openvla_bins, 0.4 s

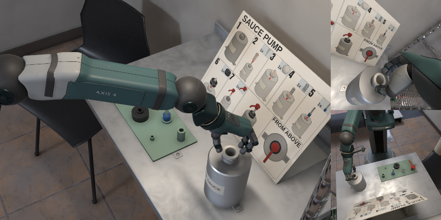R 160 91 1107, 0 67 74, 100 -4 4, 40, tips 16 19 124, 24 73 125, 7 74 125. Camera 1075, 0 -67 -74

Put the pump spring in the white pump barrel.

128 125 127 128 128 128 121 128 128 128 128 128 128 128 128 128
